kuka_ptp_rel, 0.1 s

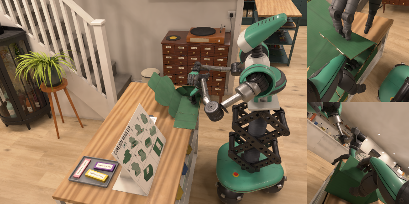R joints 24 38 -15 97 118 -74 -75, 453 -107 894, 2 70 -72, 2 72 70, 65, tips 15 7 125, 21 88 125, 4 88 125, -13 87 121, -27 89 109. L joints 65 31 -71 115 53 -90 55, 396 4 831, -36 8 -93, -87 34 37, 59, tips 15 -11 124, 21 -85 125, 4 -85 125, -13 -84 122, -28 -85 110. Torso joints 220. Base. Camera 248 1603 1884, 25 -80 -55, -96 -26 -6

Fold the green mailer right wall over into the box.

R: PTP_REL {A1 0.02, A2 0.01, A3 -0.08, A4 0.04, A5 -0.11, A6 0.08, A7 0.13}
R: GRIP(63.5)
L: PTP_REL {A1 -0.05, A2 0.04, A3 -0.03, A4 -0.07, A5 -0.05, A6 0.10, A7 -0.07}
L: GRIP(65.1)
